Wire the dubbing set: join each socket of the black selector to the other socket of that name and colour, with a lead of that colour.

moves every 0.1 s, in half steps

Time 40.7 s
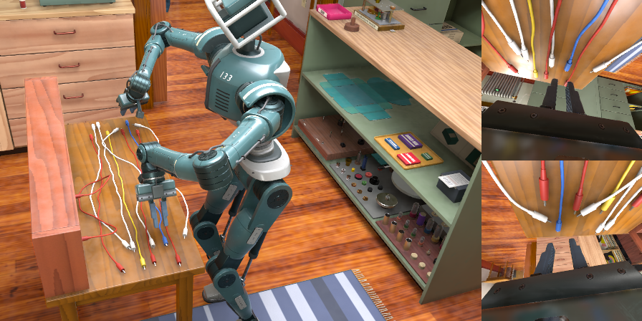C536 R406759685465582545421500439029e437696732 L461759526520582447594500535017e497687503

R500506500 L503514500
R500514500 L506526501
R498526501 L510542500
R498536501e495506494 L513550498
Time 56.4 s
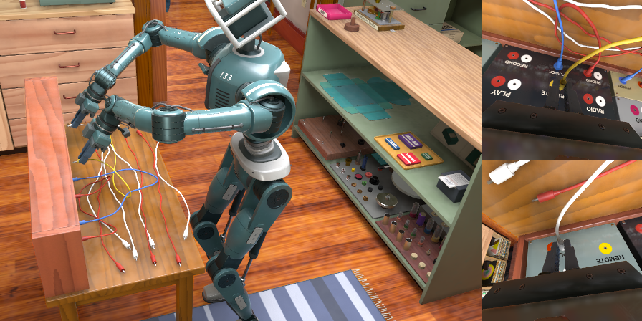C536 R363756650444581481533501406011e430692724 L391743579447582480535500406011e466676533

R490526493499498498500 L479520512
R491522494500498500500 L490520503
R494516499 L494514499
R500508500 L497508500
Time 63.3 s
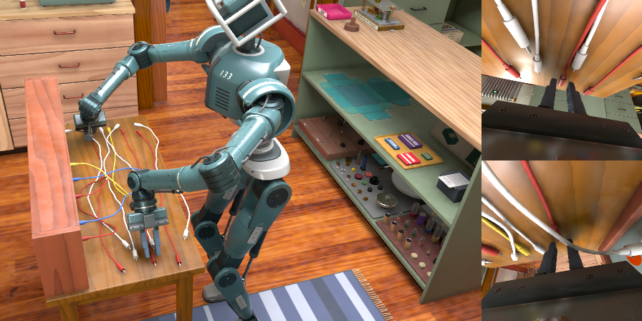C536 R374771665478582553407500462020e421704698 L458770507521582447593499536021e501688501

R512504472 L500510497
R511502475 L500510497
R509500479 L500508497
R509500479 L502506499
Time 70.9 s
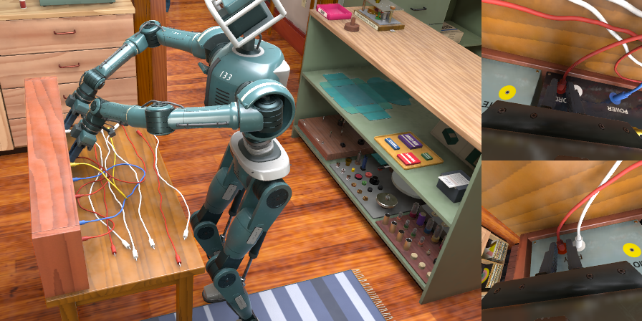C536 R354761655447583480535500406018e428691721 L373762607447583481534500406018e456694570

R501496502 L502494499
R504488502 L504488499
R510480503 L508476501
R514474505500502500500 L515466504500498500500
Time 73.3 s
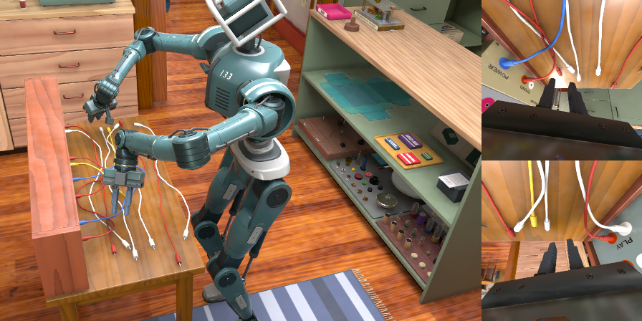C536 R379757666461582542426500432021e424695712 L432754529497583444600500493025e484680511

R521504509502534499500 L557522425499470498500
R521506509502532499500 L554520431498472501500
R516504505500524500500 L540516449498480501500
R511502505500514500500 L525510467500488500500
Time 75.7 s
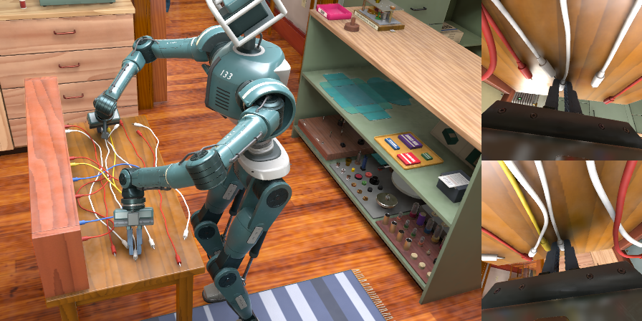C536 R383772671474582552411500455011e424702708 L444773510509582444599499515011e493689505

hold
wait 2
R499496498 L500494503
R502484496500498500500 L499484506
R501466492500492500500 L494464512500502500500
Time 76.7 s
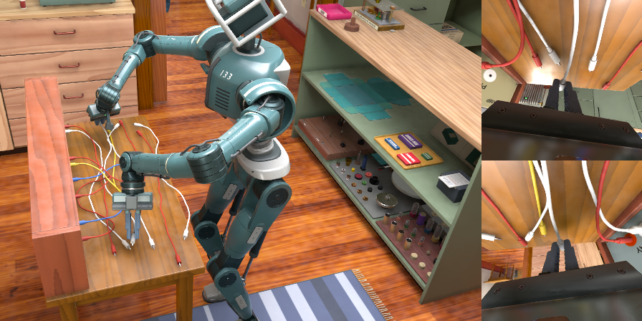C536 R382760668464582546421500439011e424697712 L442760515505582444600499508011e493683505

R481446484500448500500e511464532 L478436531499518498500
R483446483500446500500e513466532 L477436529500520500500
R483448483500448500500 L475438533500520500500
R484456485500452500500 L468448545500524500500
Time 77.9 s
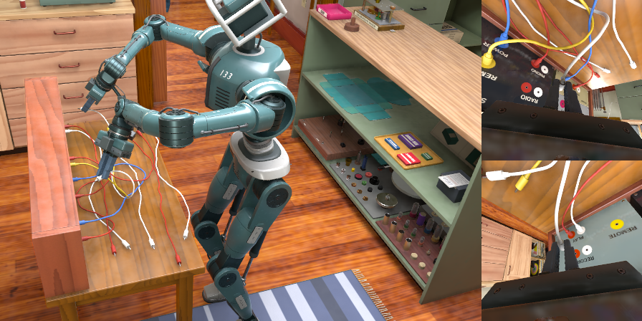C536 R373742659442581503495500400011e432687726 L411741560466583455579499439011e471673526

R487494489498472501500 L428502609500548500500
R489494488498474501500 L428502609500548500500
R489494488500474500500 L428500609501546502500
R488494487500474500500 L432504604501544502500
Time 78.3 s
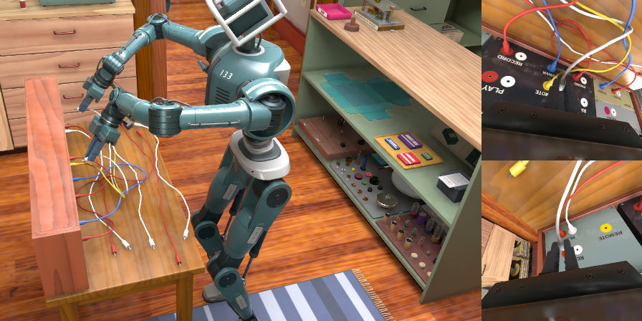C536 R371741656442581492515500401011e434686728 L396741583453583469555499416011e463675541

R487494485500474500500 L437512594501540502500
R483492483500478500500 L449530573501530502500
R480492482500484500500 L465548550503518500500
R479496481500488500500 L477564526
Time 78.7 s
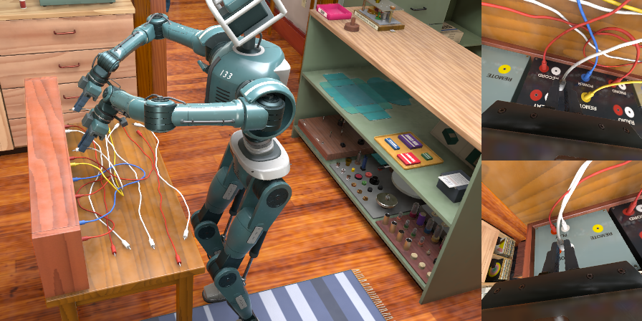C536 R367740653445581482530500405011e433686728 L385747599447583481535500406011e458681553

R479500481500492500500e485492483 L484566512500502500500
R481512484500496500500 L488558504
R484520492500498500500 L490546500
R492522496 L493530497
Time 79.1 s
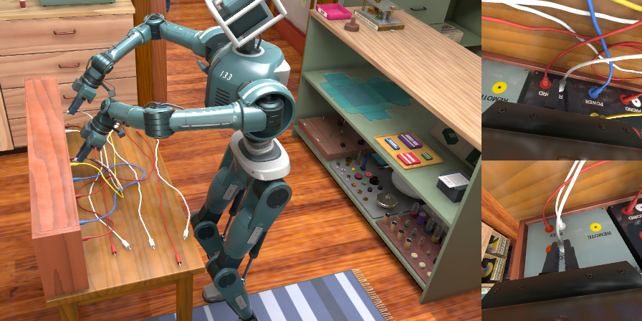C536 R363742650445581480534500406011e431686725 L382759601447583481534500406011e457689557

R494516499 L496518498
L496506498
hold
L500500500
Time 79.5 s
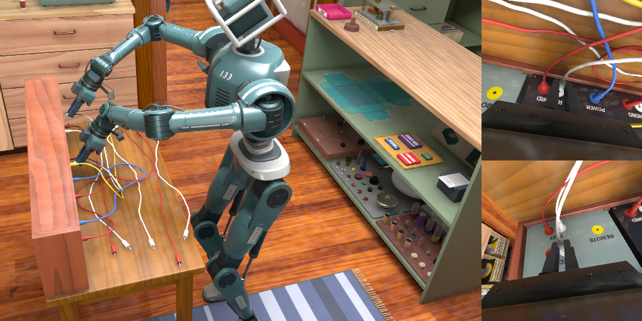C536 R362744650445581480534500406011e430687724 L381762601447583481534500406011e457690558

hold
R500500500
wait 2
R496500498 L496500498
R494502495 L490500497
R490502493 L488500497
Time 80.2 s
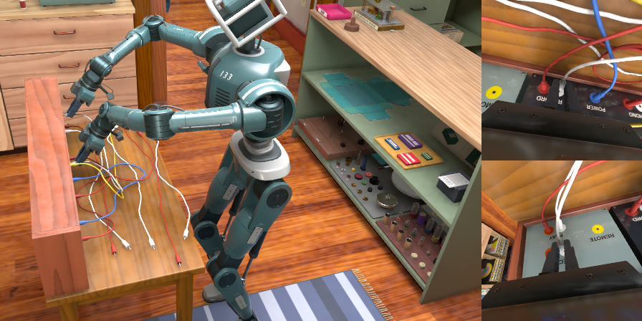C536 R362744649445581480534500406011e430687723 L381761600447583481534500406011e457691558

R487504492 L486502495
R483502493 L481502491500500503500
R478500494 L480502490
R473498490500500503500 L472500485498500504500
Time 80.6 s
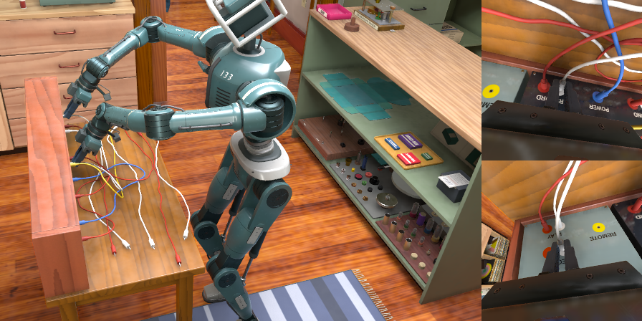C536 R359744648446582480534500406011e428687721 L378762600447583481534500406011e457692560

R466498487499500506500 L465500479
R469496488497500507500 L465500479499500506500
R466496487 L462500475
R466496487 L466502477497498507500
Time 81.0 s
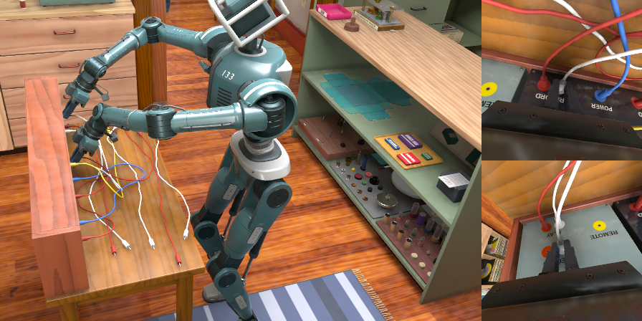C536 R358744647446582481534500406011e427687719 L376762599447583482533501406011e457692561

hold
hold
hold
hold
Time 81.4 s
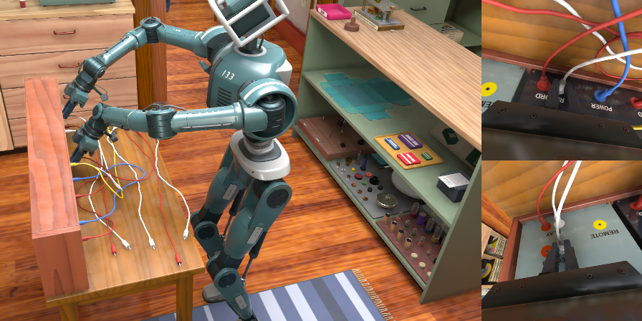C536 R357744647446582481534500406011e427687719 L376762599447583482534501406011e457693561

R486498495498500504500 L485500489498500504500
R496500498501500502510 L498500497498500501510
R499500498500500500507 L500500500500500500507
hold
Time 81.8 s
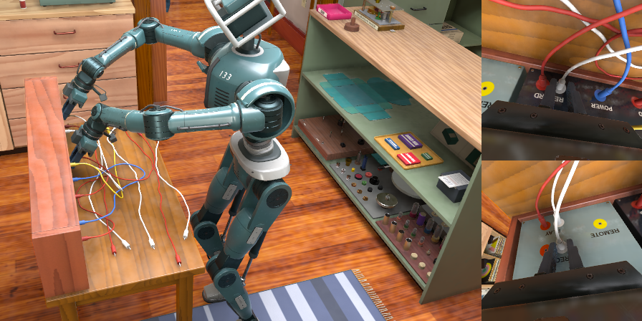C536 R356744647446582482534501406019e427687719 L376762598448583481534500406020e457692560

R504500502
R501500502
R501496502 L502496499
R504490502 L506488501
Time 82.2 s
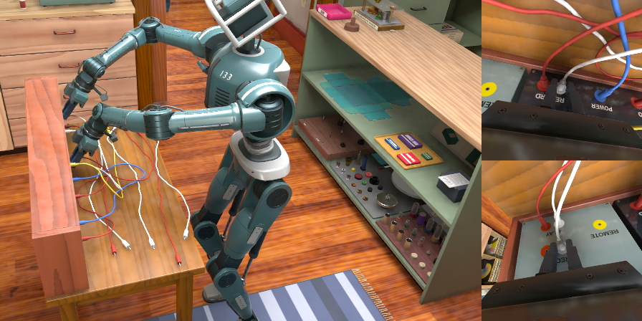C536 R357744647446582481534500406018e427687720 L376762599447583482534500406018e457692560

R510480503500502500500 L510476503
R515478507500506500500 L514466505500496500500
R521484515500516500500 L521452502500490500500
R526498523500526500500 L528438497500484500503
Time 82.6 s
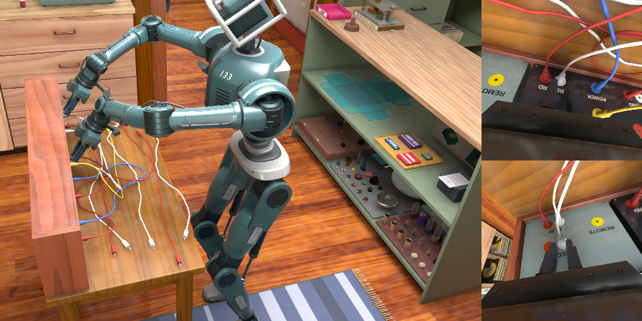C536 R360741649445582484529500404018e429686722 L379755599448583480537501407018e457687558

R533510528500536500500e504500505 L536432489500474500500
R535520531500544500500e501500502 L541438475500466500500
R532522531500544500500 L545460450500460500500
R527522527500542500500 L551486427499454498500
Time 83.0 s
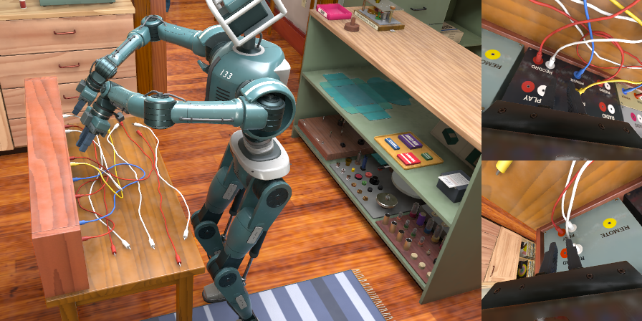C536 R367744655443582500500500400018e429686722 L388742594453583469556501417021e458678554

R524518522500540500500 L552504408499450498500
R521516519500538500500 L555514401500448500500
R521514519500538500500 L555516399500448500500
R522514521500538500500 L556518400499448498500
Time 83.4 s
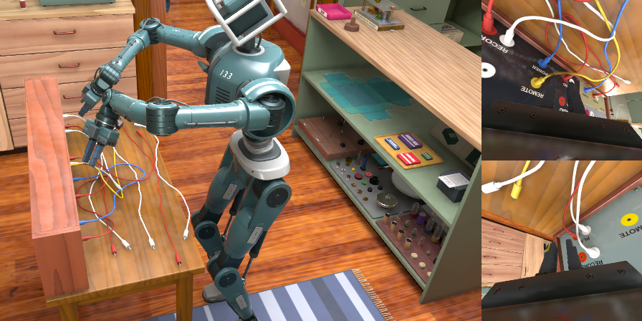C536 R371747660445582516472500404018e428689720 L399744574468583454582500443021e461678543

R522516521500538500500 L556518400499448498500
R524516520500538500500e490502483 L557518402499448498500
R525516521500540500500e491502484 L557518405500450500500
R526516523500542500500 L556522410500452500500
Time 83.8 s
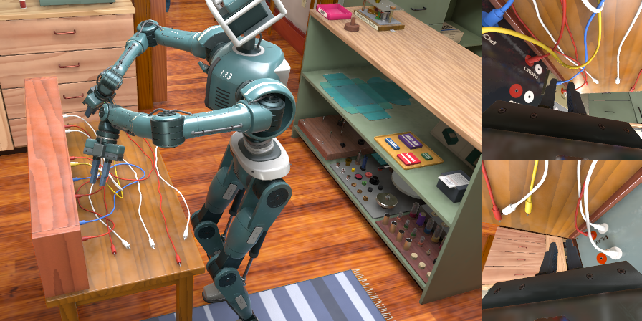C536 R377750664451582531447500415018e426690717 L410748553487583445597500477021e467680532

R529518526502542499500 L557524415500454500500
R530520528500544500500 L557528419499456498500
R532520527500546500500 L557530422499456498500
R530520525500544500500 L555528423500458500500
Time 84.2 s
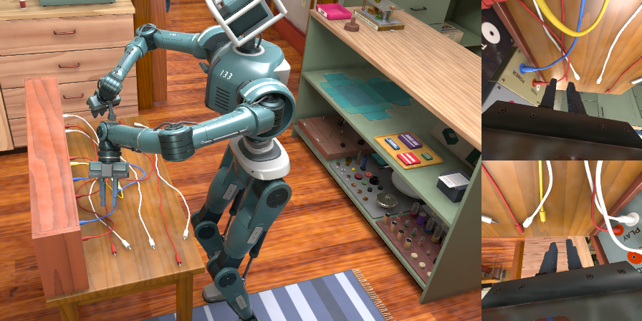C536 R383754670463582544423500437018e425693715 L422753536506582444599499510021e474683522

R530520525500542500500 L554526424500460500500
R529518523500540500500 L550526432500464500500
R522514516500530500500 L538520450500472500500
R513508511500518500500 L524512468500482500500
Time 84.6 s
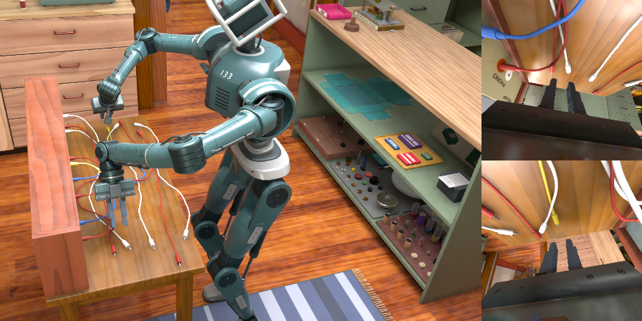C536 R389758674477582553408500460018e425696714 L432759522520583447594499535021e481686514

R506504505500508500500 L511504485499490498500
hold
L498500501
hold
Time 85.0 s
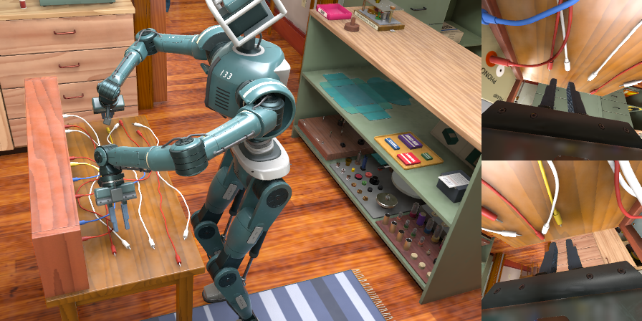C536 R389758675479582553407500464018e426697714 L434759520523582448592499539021e481686514

R499502498500500500503 L500502500500502500509
R501512494500498500500 L500506500
R503524488500494500500e496504491 L500510500
R506540481500492497500e494510485 L503520500
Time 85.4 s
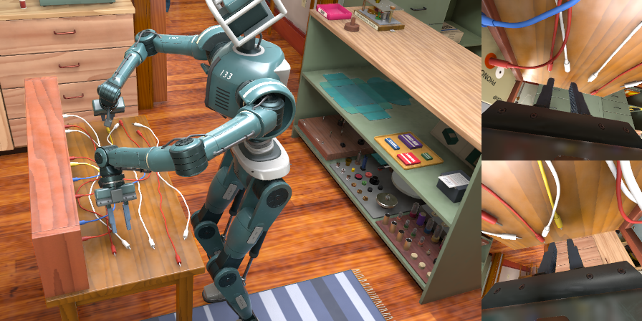C536 R390761673478582553408500462021e425698713 L434760520523582448592499539030e481687514

R505548476499492498500 L503528500
R504544485 L506534501498500501500
R499530496 L506536501
R496518501 L504532499
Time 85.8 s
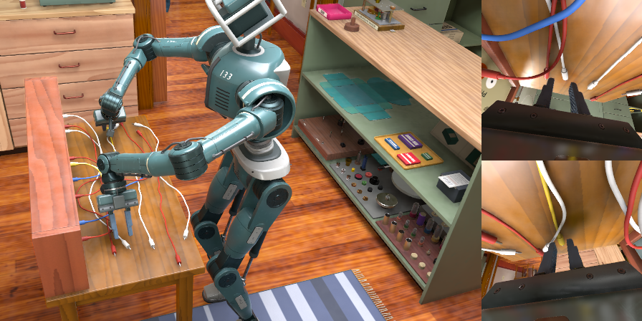C536 R390769670477582552409500459021e424701710 L435767520522582447592500539030e481690514

R492510499 L503526498
R486504495 L502518496
R481500491 L502516496
R483500493 L500512497
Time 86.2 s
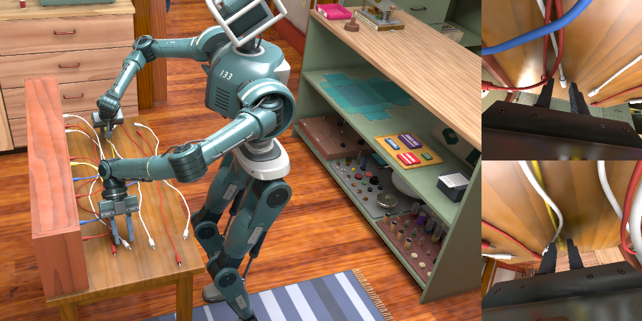C536 R388771670477582552409500459021e424702708 L435771520522582447592500539030e481692515

R486502495 L500512497
R493506497 L500508497
R499510498
R502510499 L502504499
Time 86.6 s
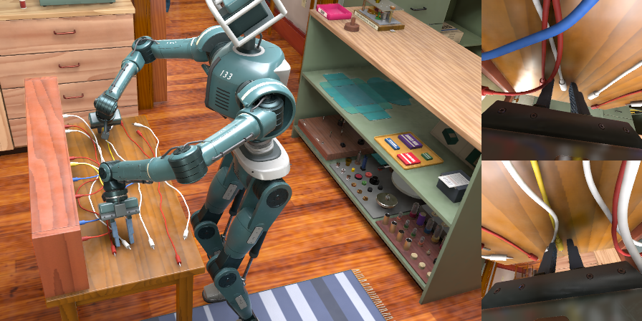C536 R386771669477582552409500459021e423702707 L435773519522582447592500539030e481693515

hold
R502510499500500500479 L500504500500500500470
hold
L499504498
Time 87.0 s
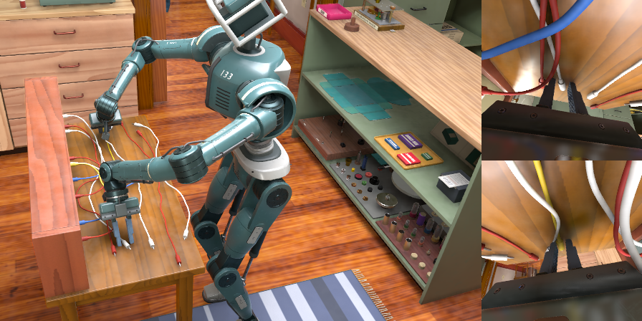C536 R386771669477581553409500459013e423703707 L436773520523582447592500539020e481693515

hold
hold
hold
hold
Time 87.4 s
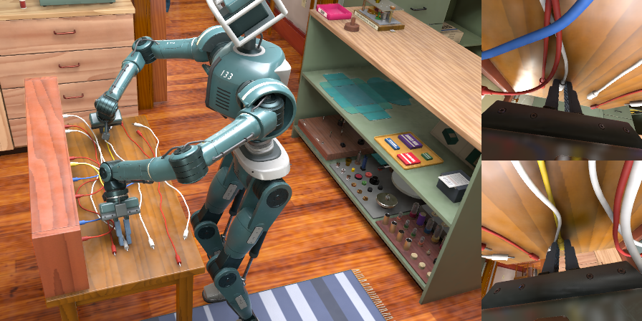C536 R387771669477581553409501459012e423703707 L436773520522582447592500539011e481693515

R496510498
hold
hold
R498502497 L497496500
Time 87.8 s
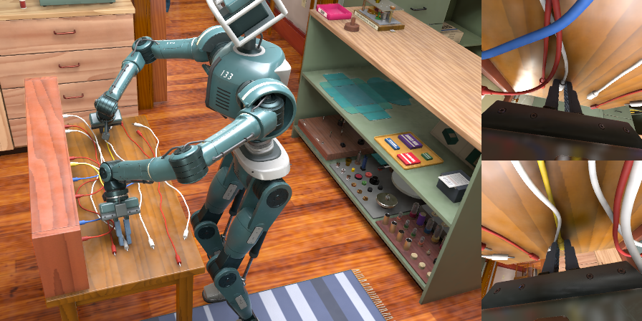C536 R386771669477581553409501459012e423703706 L436773520522582447592500539011e481693515

R498490494498498501500 L495484504
R501468492500492500500 L494464512500504500500
R504442492500486500500e498470511 L491450519500510500500
R501424492499472498500e501456522 L487442527500518500500
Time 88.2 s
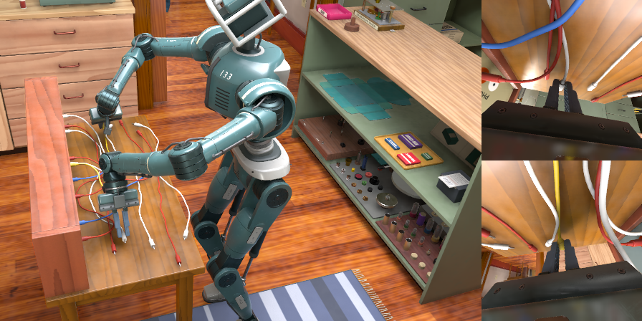C536 R387763667472582551412500452012e423700708 L434765522519582446594500534011e481690514

R496418491499460498500 L482438530500524500500
R495416489499450498500 L477438534501528502500
R492418486497448500500 L474440536501530502500
R489432478497448500500 L470448544501536502500
